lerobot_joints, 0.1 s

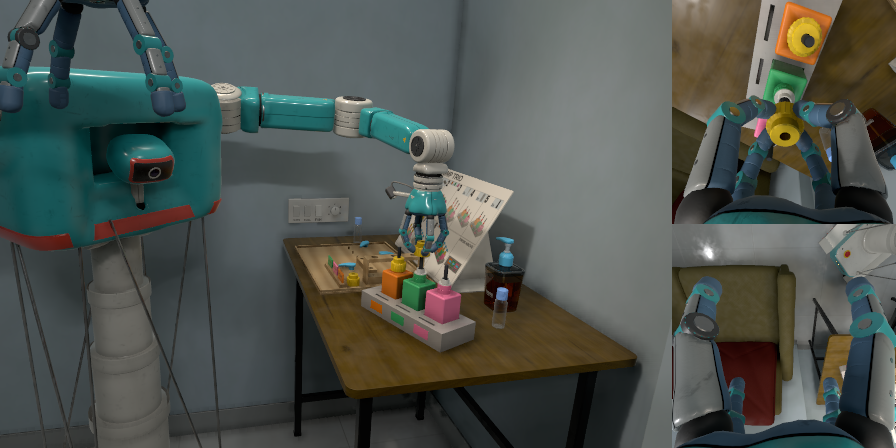R joints 110 63 -83 71 -68 106 123, 513 -319 1216, 0 0 -100, 0 100 0, 126, tips 0 -73 123, 72 0 123, 0 72 123, -72 0 123. L joints 73 59 -74 76 -88 81 160, 544 353 922, -1 -1 -100, -63 78 -1, 27, tips 0 20 122, 19 0 122, 0 -20 123, -21 0 122. Torso joints 460. Base. Camera 895 -562 1222, -51 82 -26, 84 53 3
{"right_j1.pos": 110.3, "right_j2.pos": 63.5, "right_j3.pos": -82.5, "right_j4.pos": 71.1, "right_j5.pos": -67.9, "right_j6.pos": 105.7, "right_j7.pos": 122.9, "right_grip.pos": 100, "right_thumb_x.pos": 0.0, "right_thumb_y.pos": -72.6, "right_thumb_z.pos": 123.2, "right_index_x.pos": 72.4, "right_index_y.pos": 0.0, "right_index_z.pos": 123.3, "right_middle_x.pos": 0.0, "right_middle_y.pos": 72.4, "right_middle_z.pos": 123.3, "right_ring_x.pos": -72.4, "right_ring_y.pos": 0.0, "right_ring_z.pos": 123.3, "left_j1.pos": 73.2, "left_j2.pos": 59.3, "left_j3.pos": -74.1, "left_j4.pos": 76.0, "left_j5.pos": -88.2, "left_j6.pos": 81.1, "left_j7.pos": 159.9, "left_grip.pos": 21, "left_thumb_x.pos": 0.0, "left_thumb_y.pos": 20.0, "left_thumb_z.pos": 122.5, "left_index_x.pos": 18.8, "left_index_y.pos": 0.0, "left_index_z.pos": 122.3, "left_middle_x.pos": 0.0, "left_middle_y.pos": -19.9, "left_middle_z.pos": 122.9, "left_ring_x.pos": -21.4, "left_ring_y.pos": 0.0, "left_ring_z.pos": 122.0, "t1.pos": 459.6, "forward.pos": 0.0, "left.pos": 0.0, "turn_left.pos": 0.0}

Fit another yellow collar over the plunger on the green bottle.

{"right_j1.pos": 110.3, "right_j2.pos": 63.4, "right_j3.pos": -82.5, "right_j4.pos": 71.1, "right_j5.pos": -67.9, "right_j6.pos": 105.7, "right_j7.pos": 122.9, "right_grip.pos": 100, "right_thumb_x.pos": 0.0, "right_thumb_y.pos": -72.5, "right_thumb_z.pos": 123.2, "right_index_x.pos": 72.3, "right_index_y.pos": 0.0, "right_index_z.pos": 123.3, "right_middle_x.pos": 0.0, "right_middle_y.pos": 72.3, "right_middle_z.pos": 123.3, "right_ring_x.pos": -72.3, "right_ring_y.pos": 0.0, "right_ring_z.pos": 123.3, "left_j1.pos": 71.8, "left_j2.pos": 58.2, "left_j3.pos": -74.6, "left_j4.pos": 74.8, "left_j5.pos": -89.1, "left_j6.pos": 79.4, "left_j7.pos": 159.4, "left_grip.pos": 9, "left_thumb_x.pos": 0.0, "left_thumb_y.pos": -0.8, "left_thumb_z.pos": 110.6, "left_index_x.pos": -9.7, "left_index_y.pos": 0.0, "left_index_z.pos": 104.4, "left_middle_x.pos": 0.0, "left_middle_y.pos": 10.5, "left_middle_z.pos": 103.4, "left_ring_x.pos": 6.0, "left_ring_y.pos": 0.0, "left_ring_z.pos": 105.7, "t1.pos": 459.6, "forward.pos": -0.2, "left.pos": 0.0, "turn_left.pos": 0.0}
